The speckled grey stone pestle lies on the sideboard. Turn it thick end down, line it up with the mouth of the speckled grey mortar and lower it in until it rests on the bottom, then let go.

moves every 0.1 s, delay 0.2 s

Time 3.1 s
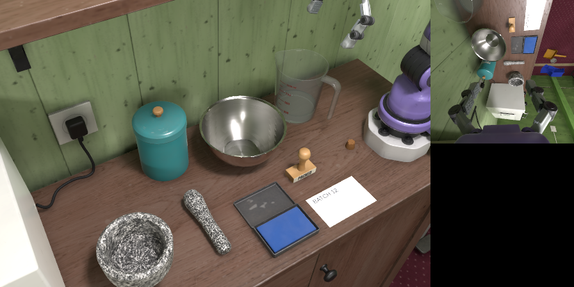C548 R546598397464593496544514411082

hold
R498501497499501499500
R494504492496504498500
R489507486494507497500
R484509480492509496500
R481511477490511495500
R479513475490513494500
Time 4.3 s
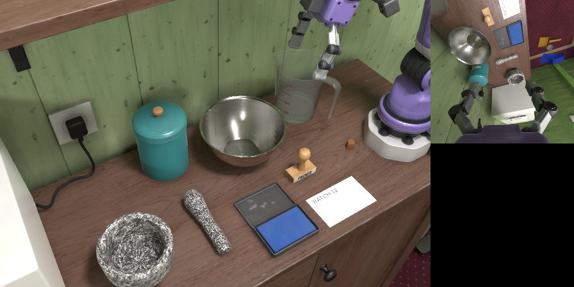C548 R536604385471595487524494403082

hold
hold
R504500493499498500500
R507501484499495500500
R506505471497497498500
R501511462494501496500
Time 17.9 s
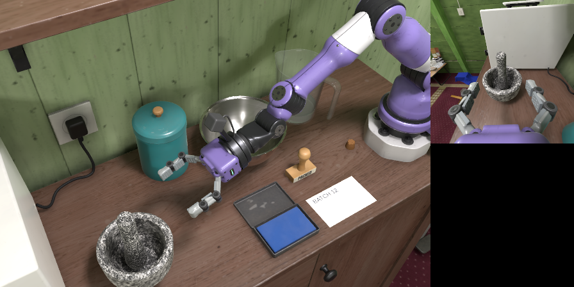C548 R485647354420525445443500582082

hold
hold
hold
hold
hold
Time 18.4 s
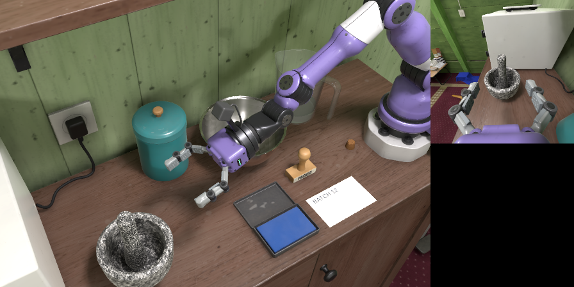C548 R487644355421525445443500582082

hold
hold
hold
hold
hold
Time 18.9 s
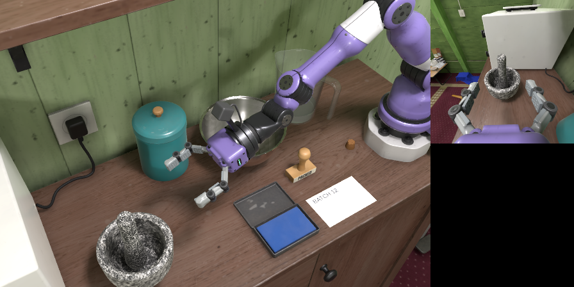C548 R487644355421525445443500582082

done
